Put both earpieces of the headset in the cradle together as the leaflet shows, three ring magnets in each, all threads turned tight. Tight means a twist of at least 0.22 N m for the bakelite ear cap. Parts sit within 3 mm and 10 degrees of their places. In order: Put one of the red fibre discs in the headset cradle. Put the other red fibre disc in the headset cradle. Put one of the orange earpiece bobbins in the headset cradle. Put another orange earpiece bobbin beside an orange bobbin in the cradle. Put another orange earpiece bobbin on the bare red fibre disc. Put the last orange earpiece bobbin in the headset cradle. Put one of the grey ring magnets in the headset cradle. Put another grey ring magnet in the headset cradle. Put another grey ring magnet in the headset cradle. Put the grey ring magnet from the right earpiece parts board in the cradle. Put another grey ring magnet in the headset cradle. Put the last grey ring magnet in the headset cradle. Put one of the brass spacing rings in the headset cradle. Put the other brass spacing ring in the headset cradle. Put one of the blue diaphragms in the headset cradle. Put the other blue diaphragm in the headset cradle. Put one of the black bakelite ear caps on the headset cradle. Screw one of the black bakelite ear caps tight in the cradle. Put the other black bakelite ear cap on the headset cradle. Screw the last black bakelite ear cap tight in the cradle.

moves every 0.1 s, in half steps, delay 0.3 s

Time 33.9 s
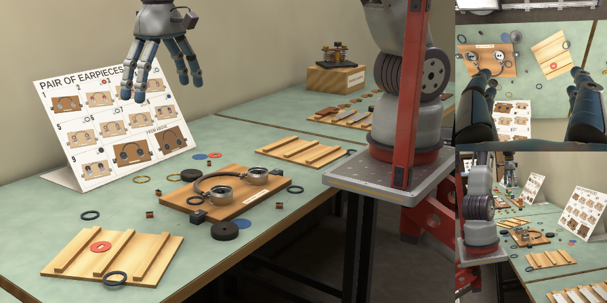C520 R468547482500600500436500423126t518426647i518574647m482574647r482426647e553461518

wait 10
R500500502
R500500504 B500500501
R498500504
R499500506500502500500 B500500502
R499500510 B500500503
R499500510 B500500505
R499500512500502500500 B500500505
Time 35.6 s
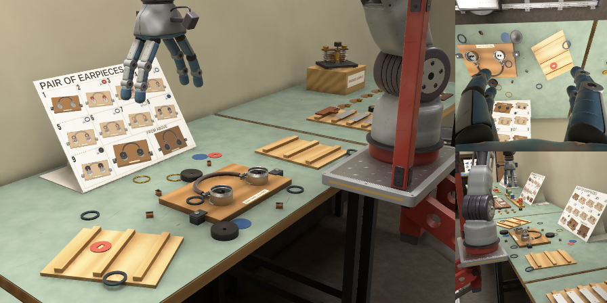C520 R468547482500600500437500423126t518426647i518574647m482574647r482426647e553461518

R500500514 B500500506
R500500516500502500500 B500500506
R500500518500504500500 B500500507
R498500522 B500500508
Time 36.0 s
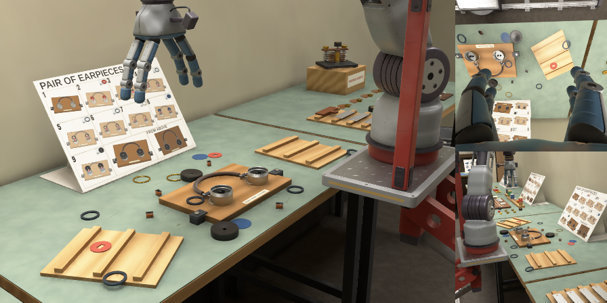C520 R468547482500600500436500423126t518426647i518574647m482574647r482426647e553461518

R498500522500504500500 B500500509
R499500524500504500500 B500500509
R499498526500504500500 B500500510
R497500530500504500500 B500500511
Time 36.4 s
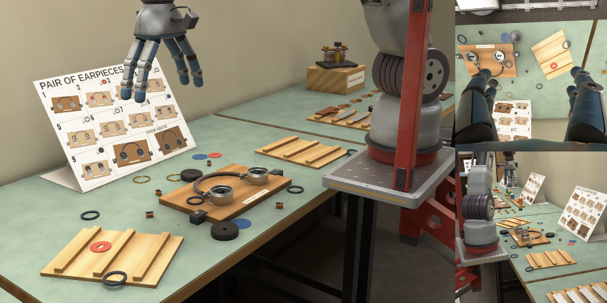C520 R468547482500600499436500423126t518426647i518574647m482574647r482426647e553460517

R497500530500504500500 B500500512
R497500532500506500500 B500500512
R498500534500506500500 B500500513
R498500536502506500500 B500500513
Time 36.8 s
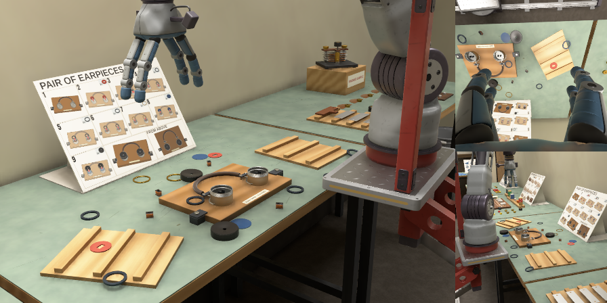C520 R468547483500600499436500423126t518426647i518574647m482574647r482426647e553459517

R500500536502506500500 B500500514
R498500540500506500500 B500500515
R498500540500506500500 B500500516
R497500543500506500500 B500500516
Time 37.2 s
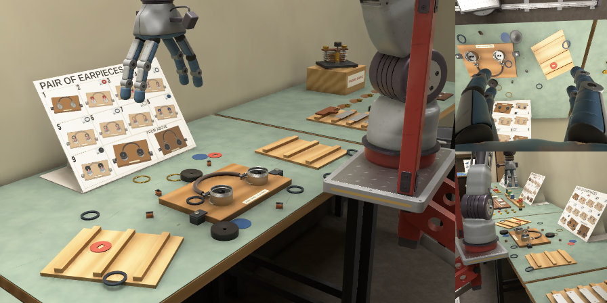C520 R468547483500600500436500423126t518426647i518574647m482574647r482426647e553458515

R497500545500506500500 B500500517
R497500547500508500500 B500500517
R499500546500508500500 B500500518
R497500549500508500500 B500500519
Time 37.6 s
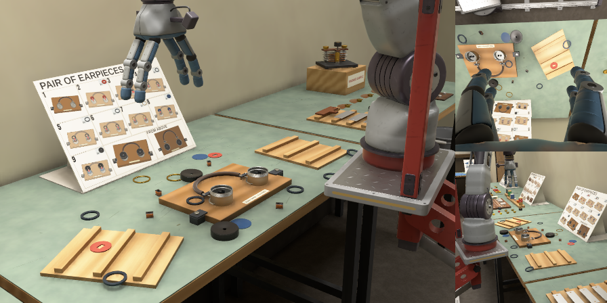C520 R468547483500600499436500423126t518426647i518574647m482574647r482426647e553457514

R497500551502508500500 B500500519
R498500553502508500500 B500500519
R498500553500508500500 B500500520
R498500555500508500500 B500500521
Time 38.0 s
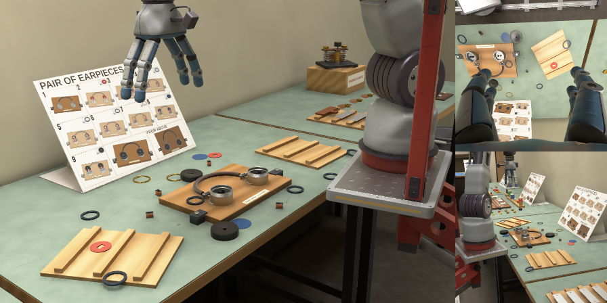C520 R468547483500600499436499423126t518426647i518574647m482574647r482426647e553456512

R498500557500508500500 B500500521
R498500557500508500500 B500500522
R498500557500508500500 B500500522
R496500559502510500500 B500500522
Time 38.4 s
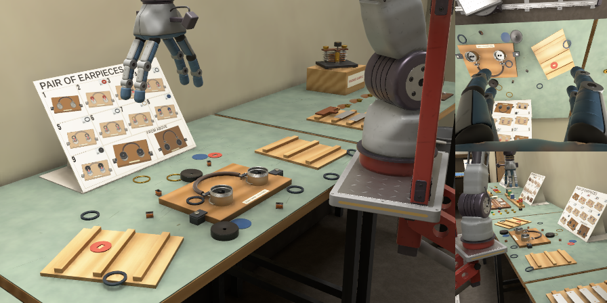C520 R468547483500600499436500423126t518426647i518574647m482574647r482426647e554455511

R497500561502510500500 B500500523
R497500561500510500500 B500500523
R497500563500510500500 B500500523
R497500563500508500500 B500500524
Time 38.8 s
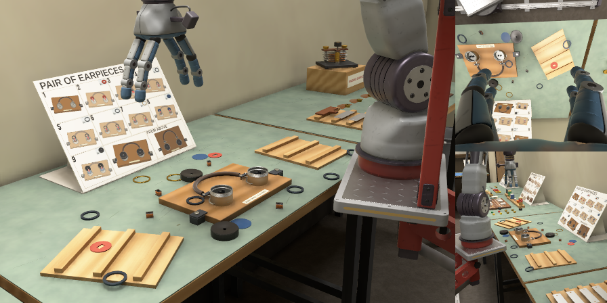C520 R468547483500600500436500423126t518426647i518574647m482574647r482426647e554454508

R499500563500508500500 B500500524
R499500564502510500500 B500500524
R497500565502510500500 B500500525
R497500563500510500500 B500500525
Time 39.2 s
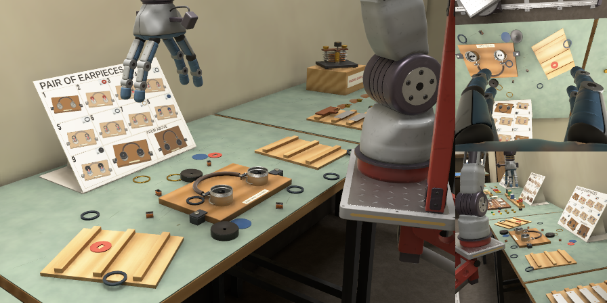C520 R468547483500600499436499423126t518426647i518574647m482574647r482426647e555453505

R497500565500510500500 B500500525
R497500567502510500500 B500500525
R497500567502510500500 B500500525
R499500566500510500500 B500500525
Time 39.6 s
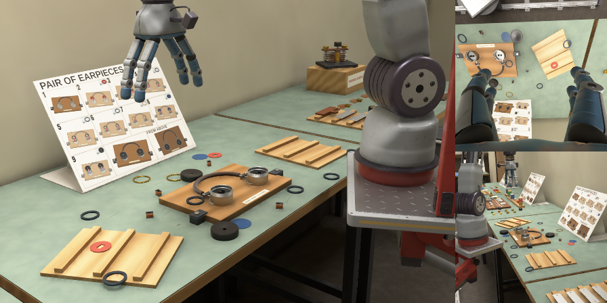C520 R468547483500600499436500423126t518426647i518574647m482574647r482426647e555452502

R497498567500512500500 B500500525
R497500567500512500500 B500500526
R497500569500510500500 B500500526
R497500569502510500500 B500500526
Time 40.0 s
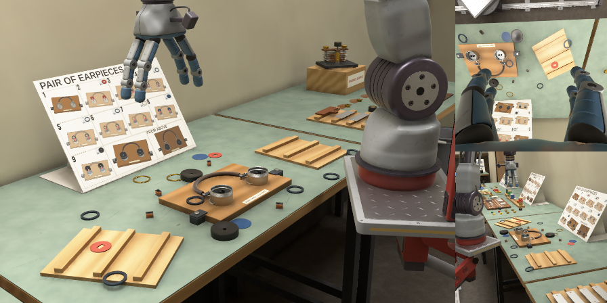C520 R468547484500600499436500423126t518426647i518574647m482574647r482426647e555452499

R497500567502510500500 B500500525
R499500566500510500500 B500500525
R499500566500510500500 B500500525
R497500567502510500500 B500500526
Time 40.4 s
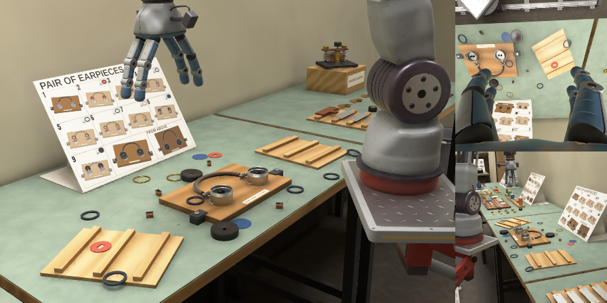C520 R468547484500600499436500423126t518426647i518574647m482574647r482426647e556451495

R497500567502510500500 B500500526
R497500567500510500500 B500500525
R497500565500510500500 B500500525
R497500565500510500500 B500500525
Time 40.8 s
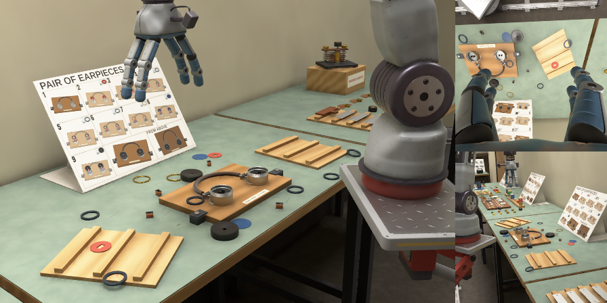C520 R468547484501600499436500423126t518426647i518574647m482574647r482426647e556451490

R499500564502510500500 B500500525
R497500565502510500500 B500500524
R497500563500510500500 B500500524
R499500563500510500500 B500500524
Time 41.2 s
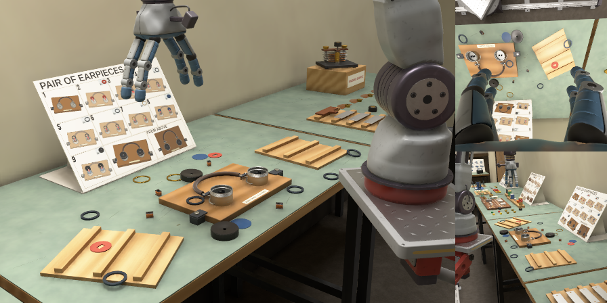C520 R468547484501600499436500423126t518426647i518574647m482574647r482426647e556451487

R499500561502510500500 B500500524
R497500561502510500500 B500500523
R499500561500510500500 B500500523
R499500561500508502500 B500500522
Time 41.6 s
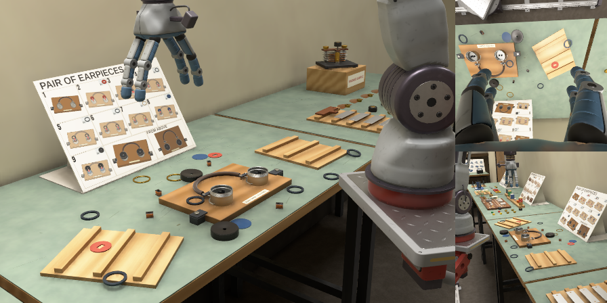C520 R468547484501600499436500424126t518426647i518574647m482574647r482426647e556451483

R498500559500508502500 B500500522
R498500557500508500500 B500500522
R498500555502508500500 B500500522
R498500555502510500500 B500500521
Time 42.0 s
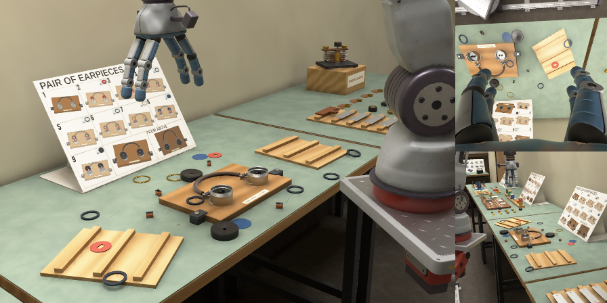C520 R468547484500600499436499424126t518426647i518574647m482574647r482426647e556452480

R498500555500510500500 B500500520
R498500553500508500500 B500500519
R497500551500506500500 B500500519
R499500548500508500500 B500500519
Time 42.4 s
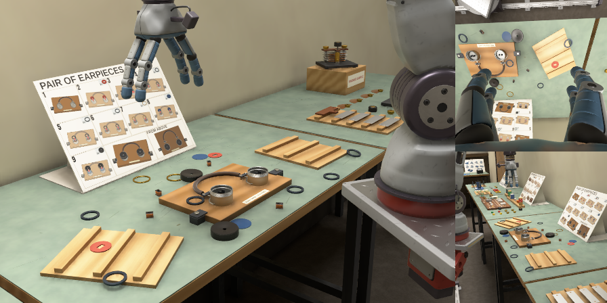C520 R468547484500600499435500424126t518426647i518574647m482574647r482426647e556452476

R499500548502508500500 B500500519
R497500547502506500500 B500500518
R497500545500506500500 B500500517
R499500542500508500500 B500500516
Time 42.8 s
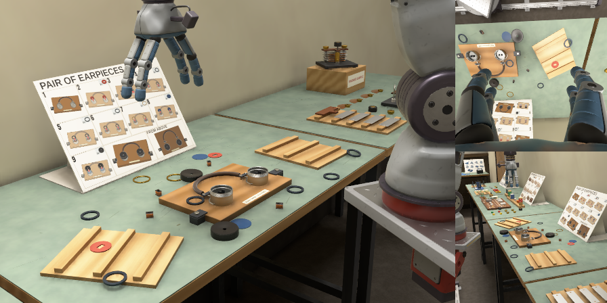C520 R468547485500600499435499424126t518426647i518574647m482574647r482426647e556453475

R499500542500508500500 B500500516
R498500540500506500500 B500500516
R498500538500506500500 B500500515
R498500536502506500500 B500500514
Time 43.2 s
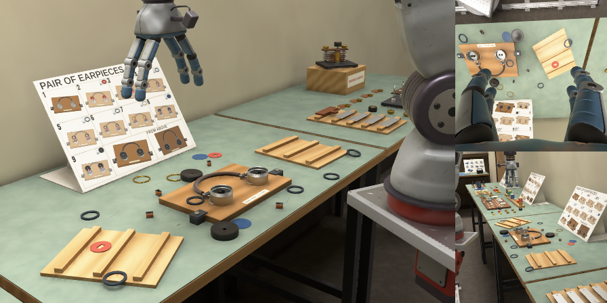C520 R468547485500600499435500424126t518426647i518574647m482574647r482426647e556453472

R498502534502504500500 B500500513
R499500532500504500500 B500500512
R499500532500506500500 B500500512
R499500530 B500500511
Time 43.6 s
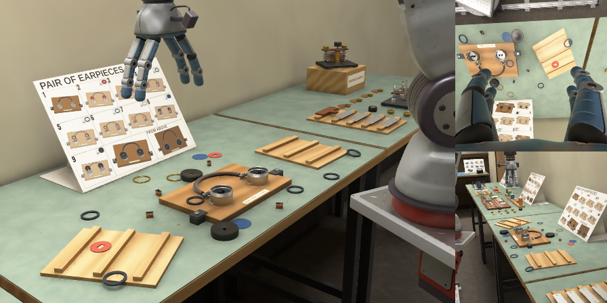C520 R468547485500600500435500424126t518426647i518574647m482574647r482426647e556454470

R499500526500504500500 B500500511
R499500526500504500500 B500500510
R499500524500504500500 B500500509
R498500520 B500500508
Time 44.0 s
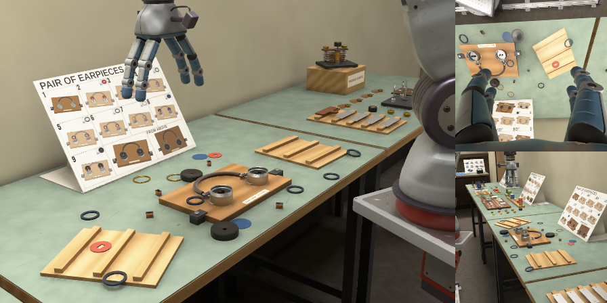C520 R468547485500600500435500424126t518426647i518574647m482574647r482426647e556454469

R500500518500502500500 B500500507
R500500518500504500500 B500500507
R500500516 B500500506
R499500512 B500500505
